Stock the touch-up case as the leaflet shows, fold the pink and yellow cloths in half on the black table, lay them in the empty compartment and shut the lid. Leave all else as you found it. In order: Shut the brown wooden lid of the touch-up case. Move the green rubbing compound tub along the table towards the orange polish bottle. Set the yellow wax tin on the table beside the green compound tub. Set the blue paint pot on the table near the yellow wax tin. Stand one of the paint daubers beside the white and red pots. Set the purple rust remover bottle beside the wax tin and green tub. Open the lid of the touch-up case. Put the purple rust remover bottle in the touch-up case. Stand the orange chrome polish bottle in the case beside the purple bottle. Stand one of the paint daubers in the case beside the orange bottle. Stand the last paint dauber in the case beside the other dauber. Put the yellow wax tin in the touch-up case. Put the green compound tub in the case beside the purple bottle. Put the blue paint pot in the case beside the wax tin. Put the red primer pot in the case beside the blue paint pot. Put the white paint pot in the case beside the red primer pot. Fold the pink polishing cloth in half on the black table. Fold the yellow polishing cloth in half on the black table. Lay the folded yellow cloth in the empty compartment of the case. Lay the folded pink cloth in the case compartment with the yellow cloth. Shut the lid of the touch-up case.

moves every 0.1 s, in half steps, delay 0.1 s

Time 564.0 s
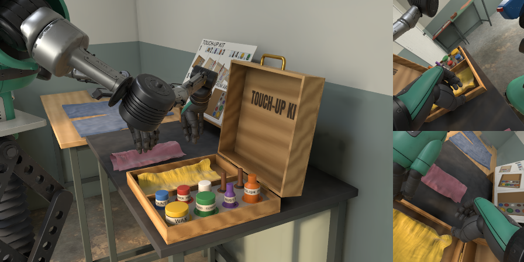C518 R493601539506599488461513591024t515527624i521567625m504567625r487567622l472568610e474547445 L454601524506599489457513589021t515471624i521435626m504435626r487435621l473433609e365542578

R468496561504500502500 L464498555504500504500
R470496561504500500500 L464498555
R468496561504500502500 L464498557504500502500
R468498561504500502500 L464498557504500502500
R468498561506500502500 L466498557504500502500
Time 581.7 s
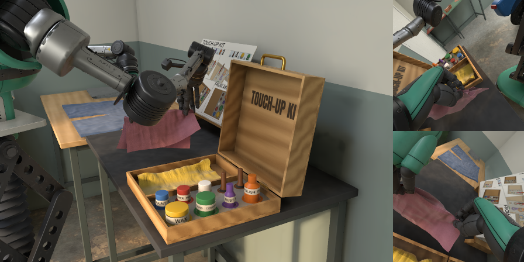C518 R489583552499600499460501592000t516544623i522555627m505553626r487547622l472549609e474547455 L449582536500600500457500590000t513458623i523448625m502447625r487452622l473451609e363531586

R513498480 L513498480
R517498472 L515498474
R517498468502500500500 L519496467
R519496465 L521494465
R519498465 L521494465
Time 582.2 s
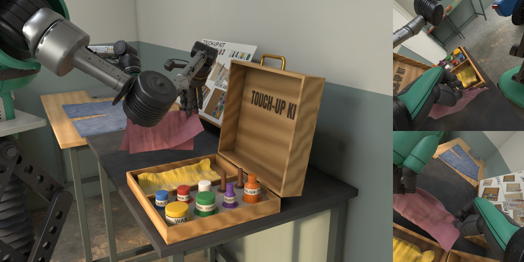C518 R492582547500600500460500592000t516544623i522555627m505553626r487547622l472549609e475547450 L452581530500600500457500590000t513458623i523448625m502447625r487452622l473451609e368530583

R521498465 L521496467
R519500467 L521498467
R521500467 L521498467
R521500467 L521498465
R521502467500500498500 L521500465
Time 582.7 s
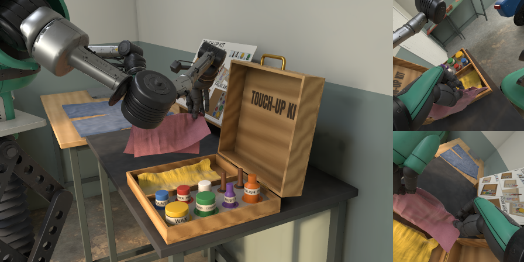C518 R497582538500600500460500592000t516544623i522555627m505553626r487547622l472549609e475545442 L458581522500600500457500590000t513458623i523448625m502447625r487452622l473451609e375530578

R519504465 L521502465
R519504465 L519504465
R521504465498500500500 L519504465498498500500
R521506467 L519504465
R521508467 L521504465498500498500
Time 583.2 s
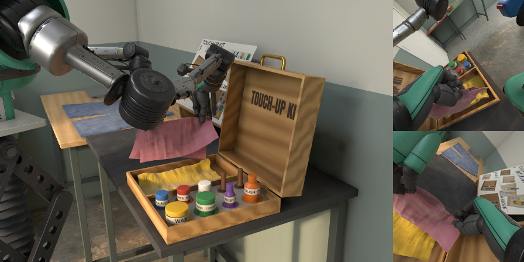C518 R502583529501600500460500592000t516544623i522555627m505553626r487547622l472549609e475543436 L463581512500600500457500590000t513458623i523448625m502447625r487452622l473451609e381530572

R519508467 L521506465
R521508465 L521506465
R521510465e501486478 L521506463
R521512465498500500500 L521510465
R519514467 L519512467
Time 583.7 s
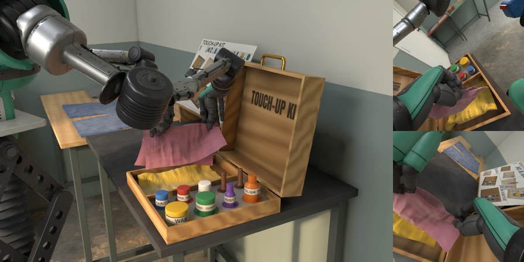C518 R508586520501600500460501592000t516544623i522555627m505553626r487547622l472549609e475541430 L469583503500600499457501590000t513458623i523448625m502447625r487452622l473451609e387531565

R517516470 L517514468498500498500
R517516472498500498500 L515516470
R515520474 L515518472498500498500
R513522474496500498500 L513520472498500498500
R511524474 L513522474496500498500
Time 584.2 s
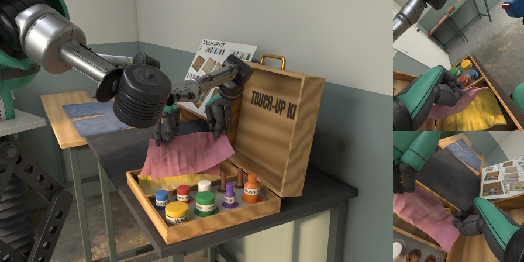C518 R513590512502600498460502592000t516544623i522555627m505553626r487547622l472549609e474540427 L474587495501600498457502590000t513458623i523448625m502447625r487452622l473451609e392532557

R511526476 L511524476
R511524478498500498500 L511524478
R509518482 L509522482498500498500
R506514486498500500500 L506514488
R504508492 L502508492
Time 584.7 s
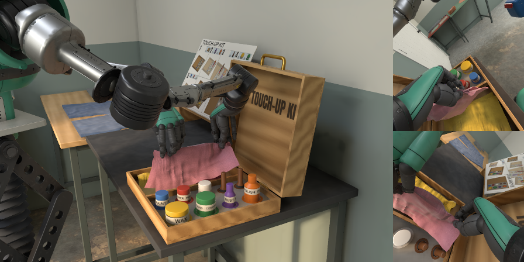C518 R515596506503600496460505592000t516544623i522555627m505553626r487547622l472549609e473540425 L477593489502600496457505590000t513458623i523448625m502447625r487452622l473451609e394535550

R500504498 L500504496
hold
hold
hold
hold
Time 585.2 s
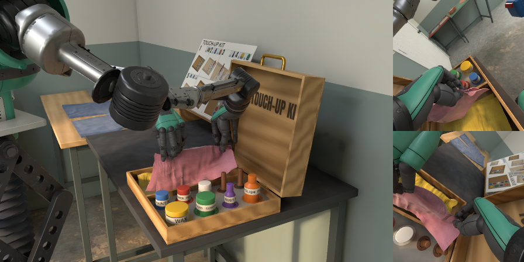C518 R516598505502600496460505592000t516544623i522555627m505553626r487547622l472549609e473540425 L477594488502600495457505590000t513458623i523448625m502447625r487452622l473451609e394535549

hold
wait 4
R500502502 L498500504
R498504506498500498500 L496504508498500500500
R496508510496500498500 L494506512496500500500
R494510514496500498500 L492508516
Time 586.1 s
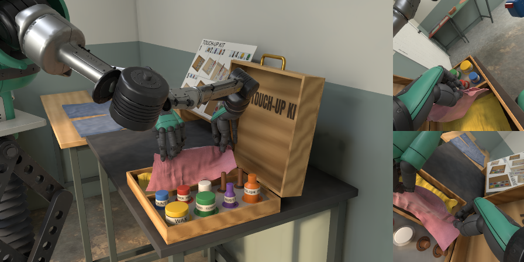C518 R516598506503600495460506592000t516544623i522555627m505553626r487547622l472549609e473540425 L477595489503600495457506590000t513458623i523448625m502447625r487452622l473451609e393536549

R492514516496500498500 L489510520496498498500
R490514516494500498500 L489512522494498498500
R489512520 L487512524494500498500
R487510522496500498500 L485512524496502498500
R487510522496500498500 L487512524496500498500
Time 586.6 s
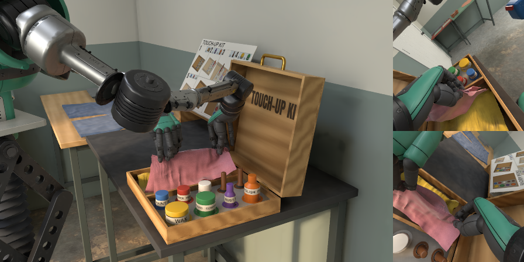C518 R513602510504599491460510591000t516544623i522555627m505553626r487547622l472549609e473542429 L474598494504599490457510590000t513458623i523448625m502447625r487452622l473451609e389539554

R487510520494500496500 L487512524494500498500
R489512520 L487512522494500498500
R487512522496500498500 L487514522496500498500
R487512520496500498500 L487516522496500498500
R487510520496500498500 L487518522496500498500
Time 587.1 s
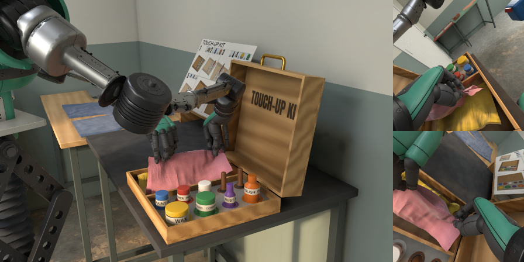C518 R510605515507599487461515591000t516544623i522555627m505553626r487547622l472549609e473545433 L471601500506599486457515589000t513458623i523448625m502447625r487452622l473451609e384542559

R487512520496500498500 L487518522496500498500
R487514520494500498500 L487518520496500498500
R487514518496500498500 L487518520496500498500
R487516518496500498500 L487518518496500498500
R490514516496500498500 L489518518496500498500
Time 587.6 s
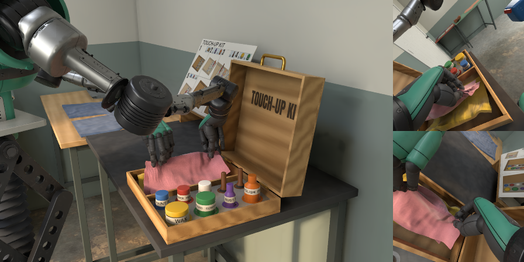C518 R507608520508598483461519590000t516544623i522555627m505553626r487547622l472549609e473547437 L468606505508598483457519588000t513458623i523448625m502447625r487452622l473451609e380546562

R489516518496500498500 L490520516496500498500
R490516516496500498500 L490522516496500500500
R490516516496500498500 L492522516496500500500
R492516512496500498500 L492520512496500498500
R494512510 L494516508
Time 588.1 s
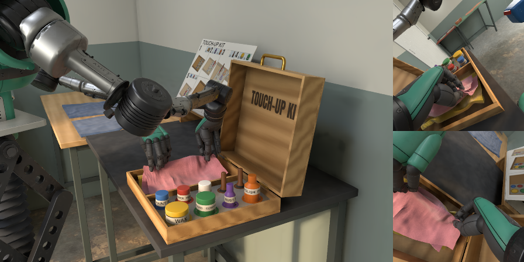C518 R505612524510597479461523589000t516544623i522555627m505553626r487547622l472549609e472549442 L465612509509597479458523588000t513458623i523448625m502447625r487452622l473451609e376549562

R496508508 L496510506
R496506506 L498506504
L498504502
hold
L500500500
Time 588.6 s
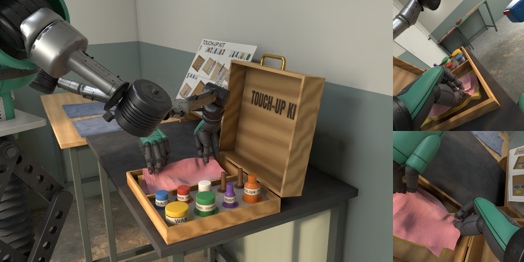C518 R504614526511597479461524589000t516544623i522555627m505553626r487547622l472549609e472550444 L464614510510597479458524588000t513458623i523448625m502447625r487452622l473451609e375551562

hold
R500500498498500500500t504531482i497475488 L500500500498500500500t507467482i497519491
Rt503522489i498483492m500494496r500504500l499504501 Lt506476489i497512494m502505497r500496500l499496500
Rt500501498i499500498m500504498r500511501l499510501 Lt504496498i499499499m502496500r500489501l499491501
Rt499486501i499509499m500511499r500515501l500516500 Lt503511501i500490500m502490500r500486501l499486500
Rt499482502i498510499m500511500r501510500 Lt504514502i501489500m501491500r501491499l500489500
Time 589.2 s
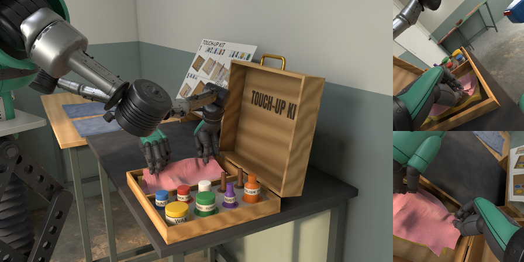C518 R504614525511597478461525589000t516545622i523557626m504555625r487552622l471553610e472550444 L464614510510597478458524587000t512458622i520446625m503444625r487448622l472446609e374551562

Rt499483503m500509501r500508499 Lt502514502i500490500m501493500r500493499
Rt500493501i500503499m500503500l501504500 L500498500t500506501i500496500l501496500
Rt500499500i500500499 Lt500501500m500500501
Ri500499500m500499500 Li500501500
Rt500501500 Lt500499500l500499500
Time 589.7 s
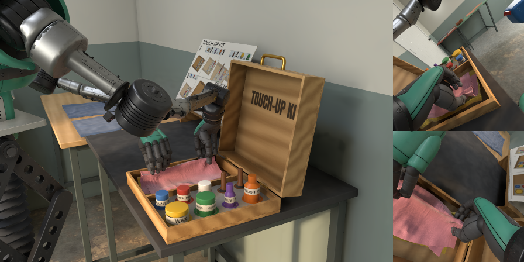C518 R504614525511597478461525589023t515527624i521565625m504566625r487565621l472567609e472550444 L464614510510597478458524587022t515472624i521435625m504435625r487436622l473434609e375551562

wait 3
R500492502502500500500 L498492500502500500500
R498486502504500500500 L498484500504500500500
R498478500504500500500 L498472500506500502500
R498472498504500502500 L498464500506500502500
R498466496506502502500 L496456504506500502500
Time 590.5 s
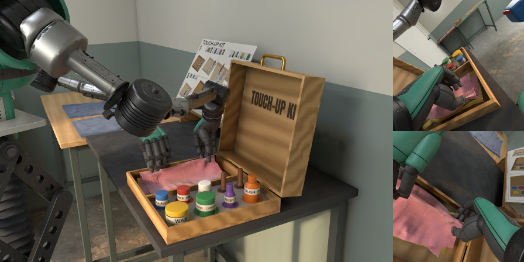C518 R504612526511597480461523589022t515528624i521565625m504565625r487565621l473567609e472549442 L464611510510598480458522588020t515471624i521435625m504436626r487435622l473433609e375549564

R496466496506502504500 L490454506506500504500
R498468490512500506500 L482456509508500504500
R498472488518500509500 L478460511508500504500
R498478484522500509500 L476464511508500504500
R498482486520500511500 L478470509508500504500
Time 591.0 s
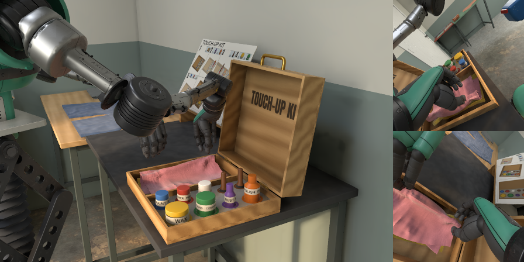C518 R503604524506599489461513591022t515528624i521565625m504565625r487565621l473567609e472547436 L461600512507599487457515589020t515471624i521435625m504436626r487435622l473433609e373543571

R500486488514498508500 L484478508
R500492492508500504500 L490486506504502502500
R500496496504500502500
hold
hold
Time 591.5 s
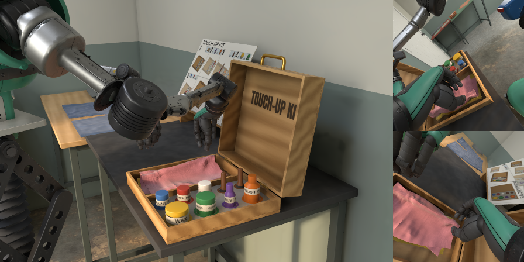C518 R503601522501600500461500592022t515528624i521565625m504565625r487565621l473567609e471547431 L457595514505599491457510590020t515471624i521435625m504436626r487435622l473433609e372539575

hold
R500504498502500500500
R502510496504500502500
R504520490506500502500
R504526488506500504500
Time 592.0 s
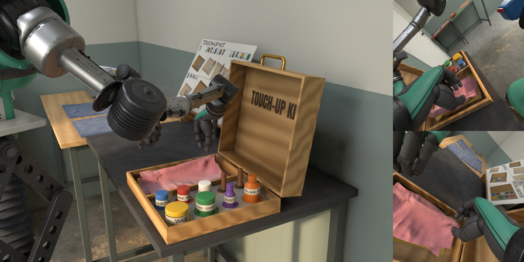C518 R503602522500600502460498592022t515528624i521565625m504565625r487565621l473567609e471547431 L457595514505599491457510590020t515471624i521435625m504436626r487435622l473433609e372539575

R506530484508500504500
R508532484508500504500
R506536484510500504500
R504536488510498504500
R504534490508498504500
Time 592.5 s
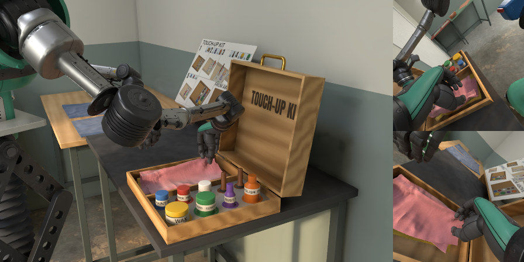C518 R505611518496599510461490591022t515528624i521565625m504565625r487565621l473567609e468550430 L457595514505599491457510590020t515471624i521435625m504436626r487435622l473433609e372539575

R504532494506500502500
R502530498504500502500
R500528500
R500520500502500500500
R500512500
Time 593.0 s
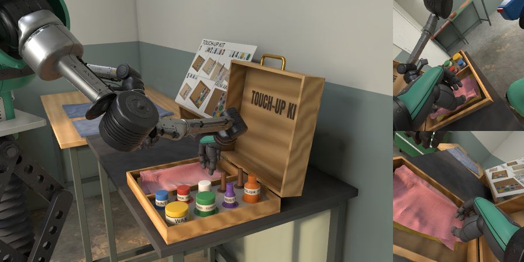C518 R505619517493599513460485591022t515528624i521565625m504565625r487565621l473567609e466553432 L457595514505599491457510590020t515471624i521435625m504436626r487435622l473433609e372539575

R500504500
R500502500500500500500
R500500500
hold
hold
hold
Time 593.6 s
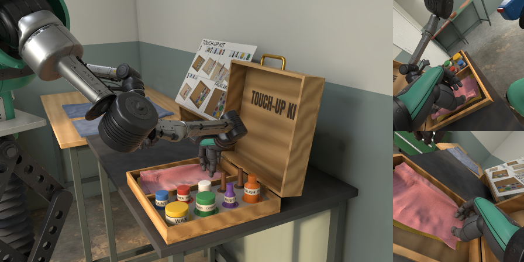C518 R505620517493599514460484591022t515528624i521565625m504565625r487565621l473567609e465554433 L457595514505599491457510590020t515471624i521435625m504436626r487435622l473433609e372539575

hold
hold
R500502500
hold
hold
R498500500
hold
R500502500
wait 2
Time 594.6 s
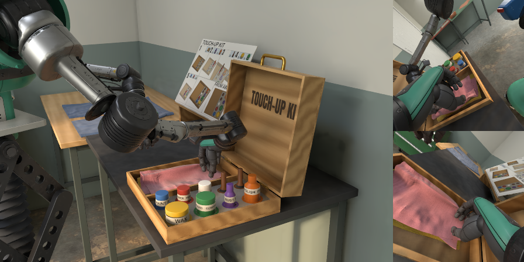C518 R505620517494599514460484591022t515528624i521565625m504565625r487565621l473567609e465554433 L457595514505599491457510590020t515471624i521435625m504436626r487435622l473433609e372539575

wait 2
R498502496
R494502492
R494500490
R494500490
R494500490
R496500492
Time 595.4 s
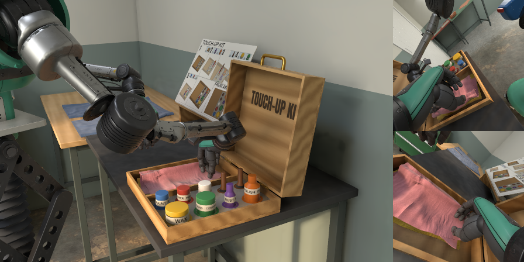C518 R504621515494599514460485591021t515529624i521565625m504565625r487565621l473567609e465554431 L457595514505599491457510590020t515471624i521435625m504436626r487435622l473433609e372539575

Rt501499501
R498500498
hold
hold
R500496500t501498500
R500488500
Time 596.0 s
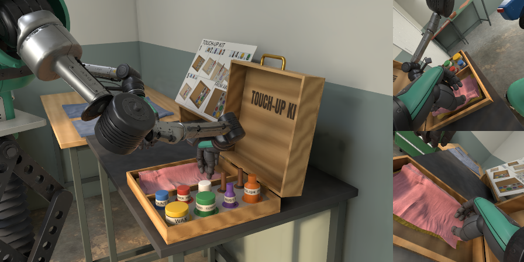C518 R504620514494599514460485591021t515529625i521565625m504565625r487565621l473567609e464554430 L457595514505599491457510590020t515471624i521435625m504436626r487435622l473433609e372539575

R500480500t501498500
R500474500
R500474502502500496500t500501500
R500474502502500492500
R500476502502502484500
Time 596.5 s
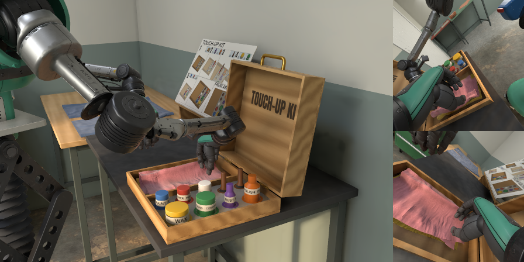C518 R504616514495599515460484590023t516527625i521565625m504565625r487565621l473567609e465552428 L457595514505599491457510590020t515471624i521435625m504436626r487435622l473433609e372539575

R500478504505502476500
R500480506507502472500
R500482506507502472500
R502482506507502472500
R500486506507500472500
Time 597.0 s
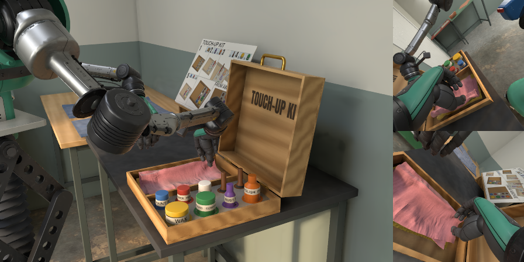C518 R505610516514597518459489591021t516528625i521565625m504565625r487565621l473567609e463549420 L457595514505599491457510590020t515471624i521435625m504436626r487435622l473433609e372539575

R500486506505500476500
R500488504505502480500
R502492504504502484500
R500496502502500490500
hold
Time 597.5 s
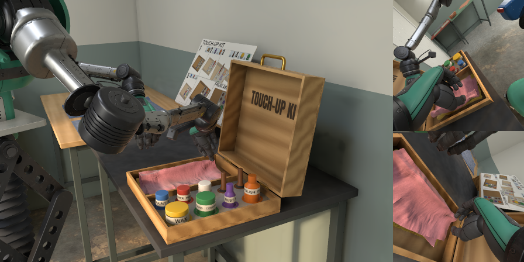C518 R506607517534591523458493591021t516528625i521565625m504565625r487565621l473567609e462547415 L457595514505599491457510590020t515471624i521435625m504436626r487435622l473433609e372539575

R500500500500500498500
hold
hold
Ri500501500
Rt514506500i501511502m500505502r500501500
Rt538523491i502539498m499529505r499513503l498505500
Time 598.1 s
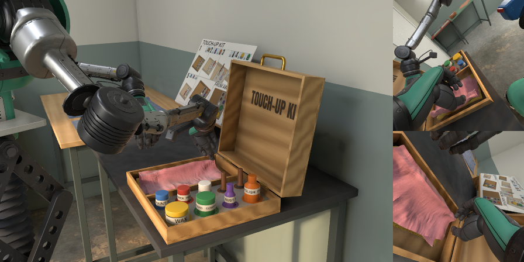C518 R506607517536591523458494591022t516528625i521565625m504565625r487565621l473567609e461547414 L457595514505599491457510590020t515471624i521435625m504436626r487435622l473433609e372539575

Rt548542476i504560485m499561496r497543500l495516499
Rt534554462i505560472m500571481r497558490l490536491
Rt501554458i503536477m501555472r497560473l490542482
Rt488534473i501516486l494531483
Rt491513490i500504496m500506494r500510492l499513490
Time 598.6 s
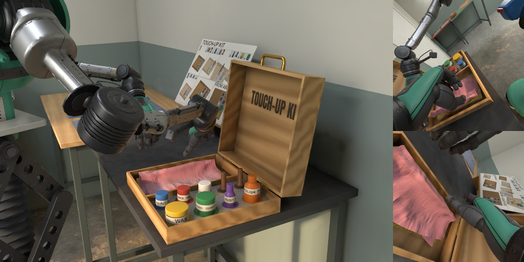C518 R506607517536591523458494591038t569588587i526637603m504644612r484627612l463603601e461547414 L457595514505599491457510590020t515471624i521435625m504436626r487435622l473433609e372539575

Rt500498502i497490510m500491508r500499501l500506495
Rt498486510i491461526m499454523r501477515l500495504
Rt488472512i490430527m500411504r504428512l505463514
Rt476461505i495424513m502410465r506407477l513428496
Rt468458496i500451501m503446449r505432450l515434467
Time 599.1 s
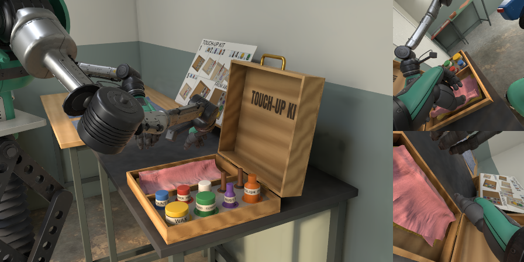C518 R506607517536591523458494591000t554587588i517602625m503598626r485608619l463605599e461547414 L457595514505599491457510590020t515471624i521435625m504436626r487435622l473433609e372539575

Rt478472493r502475455l504463460
Rt487485496i500494498r501497481l505492476
Rt495496497i500497499m500499497r501500494l503499493
Rt497498498i500495499l502500495
R502502500t498498498i501496499l501501496
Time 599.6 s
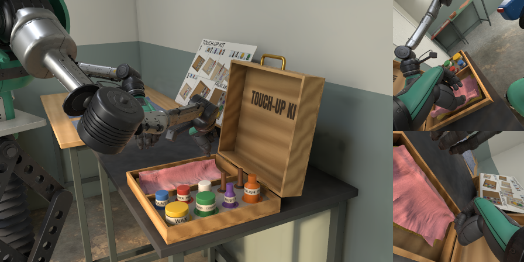C518 R506607517536591523458494591000t523546583i517552625m506544575r490540567l477538564e461547414 L457595514505599491457510590020t515471624i521435625m504436626r487435622l473433609e372539575

R506506500
R510512502i500499500
R512514502
R514518504
R516520504
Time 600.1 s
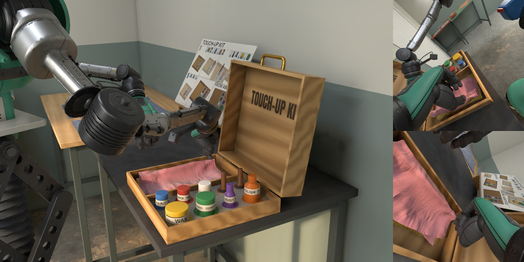C518 R508609518536591523458494591000t521544581i517547624m506543575r490540566l478539560e461549416 L457595514505599491457510590020t515471624i521435625m504436626r487435622l473433609e372539575

R518520503
R518520503
R516522504
R514522504
R512522502
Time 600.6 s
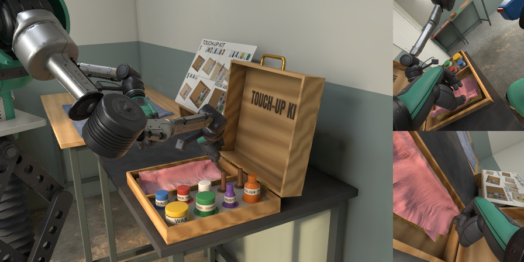C518 R512614519536591523458494591000t521544581i517548624m506543575r490540566l478539560e461552421 L457595514505599491457510590020t515471624i521435625m504436626r487435622l473433609e372539575

R508522502
R504520502
R502518502
R504514500
R502508500
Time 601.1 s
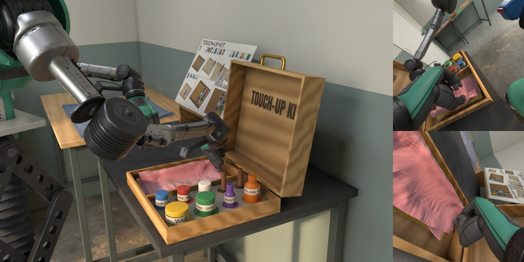C518 R514620519536591523458494591000t521544581i517548624m506543575r490540566l478539560e461555424 L457595514505599491457510590020t515471624i521435625m504436626r487435622l473433609e372539575

R500504500
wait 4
R500500500
hold
hold
R500500500
hold
hold
R500500500
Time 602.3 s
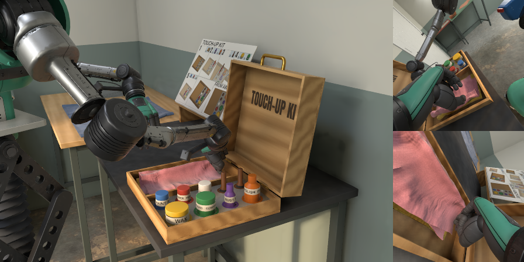C518 R514622519536591523458494591000t521544581i517548624m506543575r490540566l478539560e460555425 L457595514505599491457510590020t515471624i521435625m504436626r487435622l473433609e372539575

hold
R500502500
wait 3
R500500496
R502500492
R502498490
R502498488
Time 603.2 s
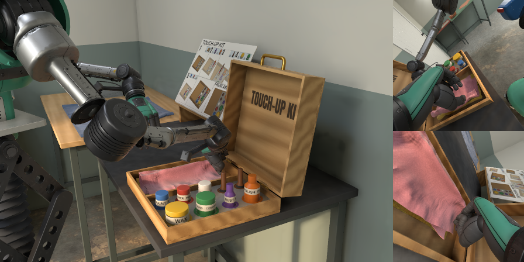C518 R515622519536591523458494591000t521544581i517548624m506543575r490540566l478539560e460555425 L457595514505599491457510590020t515471624i521435625m504436626r487435622l473433609e372539575

R502500490
R502500490
hold
hold
hold
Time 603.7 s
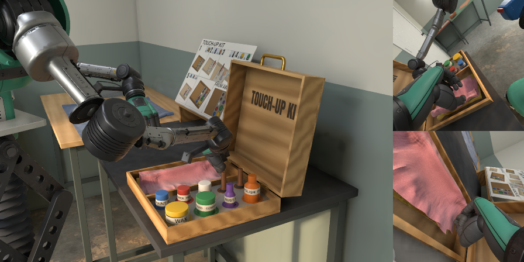C518 R515622516536591523458494591000t521544581i517548624m506543575r490540566l478539560e460555423 L457595514505599491457510590020t515471624i521435625m504436626r487435622l473433609e372539575

R500502500
R500502498
R500502494
R500500490
R500500486
R498500484
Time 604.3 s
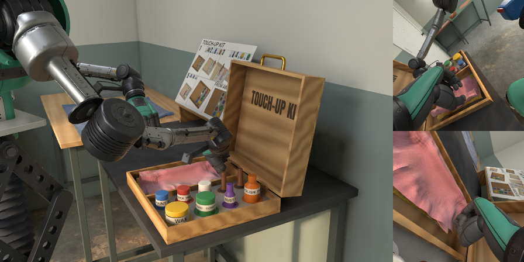C518 R515622515536591523458494591000t521544581i517548625m506543575r490540566l478539560e460555423 L457595514505599491457510590020t515471624i521435625m504436626r487435622l473433609e372539575

R498500484
R498500486
R500500492
hold
hold
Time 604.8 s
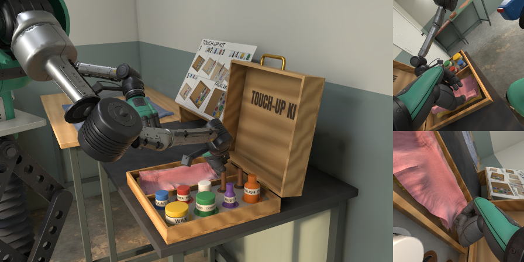C518 R515622512536590523458494591000t521544581i517548625m506543575r490540566l478539560e459554420 L457595514505599491457510590020t515471624i521435625m504436626r487435622l473433609e372539575

hold
R500494500
R500488500
R500478500
R498470498
R496466498
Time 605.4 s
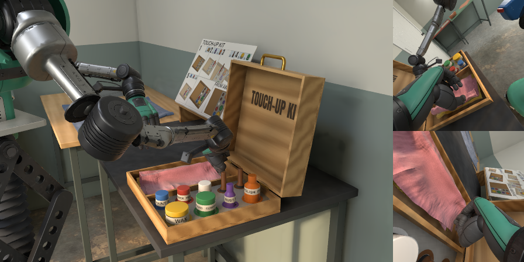C518 R515619512536591523458494591000t521544581i517548625m506543575r490540566l478539560e460553419 L457595514505599491457510590020t515471624i521435625m504436626r487435622l473433609e372539575

R492464498
R488464496
R484466494
R482468491
R480468491
